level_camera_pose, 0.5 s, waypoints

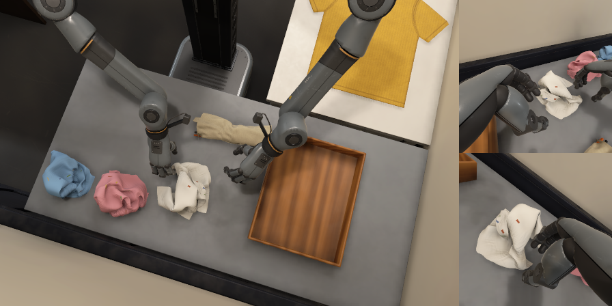R -188 1093 199, 14 99 -3, -16 -1 -99, 46, tips 17 16 124, 26 78 125, 6 78 125, -15 78 121. L 10 1001 181, -52 83 20, 36 0 93, 40, tips 17 -18 123, 26 -75 124, 6 -75 125, -15 -75 121. Base. Camera 1165, 0 98 20, 100 0 0
R453773300514599497484499401046t500500500i500500500m500500500r500500500 L503750295448583520536500593040t500500500i500500500m500500500r500500500 B500500500

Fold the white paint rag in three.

R454774297514599496484498401046m500501500 L503750295447582521537500593041t500501500r500501500
